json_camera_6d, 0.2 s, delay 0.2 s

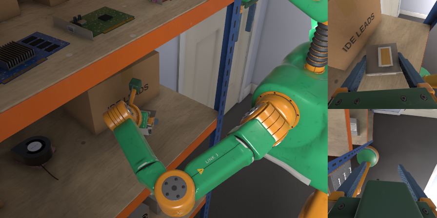R 256 -252 1067, 0 77 64, 63 -50 60, 80. L -64 31 909, 13 6 99, 98 12 -14, 72. Camera 1637, 0 -77 -64
{"right": {"position": [0.256, -0.252, 1.067], "rotation": [-0.779, -0.399, 0.483, 0.626, -0.497, 0.601], "gripper": 0.080}, "left": {"position": [-0.064, 0.031, 0.909], "rotation": [0.128, -0.991, 0.047, 0.983, 0.120, -0.141], "gripper": 0.072}}

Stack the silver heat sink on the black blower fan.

{"right": {"position": [0.257, -0.252, 1.066], "rotation": [-0.779, -0.400, 0.482, 0.627, -0.497, 0.600], "gripper": 0.080}, "left": {"position": [-0.159, 0.049, 0.873], "rotation": [-0.223, -0.974, 0.026, 0.941, -0.208, 0.266], "gripper": 0.062}}
